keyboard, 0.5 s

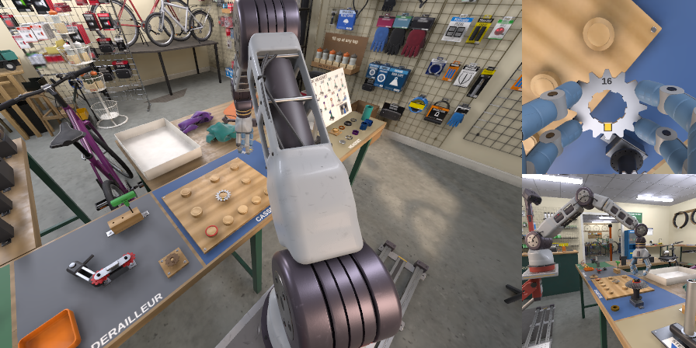R -68 511 752, 0 100 0, 13 0 99, 43, tips 19 -29 146, 18 30 147, -18 30 146, -18 -33 147. Base. Camera 631, 0 67 74, 100 0 0

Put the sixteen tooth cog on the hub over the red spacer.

> d102 r39 w6 e24 x14
